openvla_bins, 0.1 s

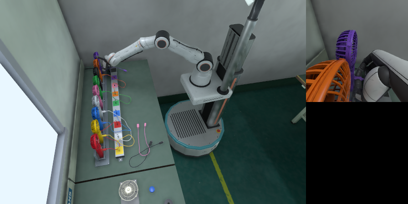R -454 -300 1652, -52 53 67, 0 -78 62, 0, tips 21 54 152, 27 80 156, 9 63 89, -14 60 80, -31 59 72. Base. Camera 1137, -1 -64 -77

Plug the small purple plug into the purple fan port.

128 128 128 128 128 128 0 127 121 130 127 135 130 128 128 130 128 128 130 128 128 129 128 128 128
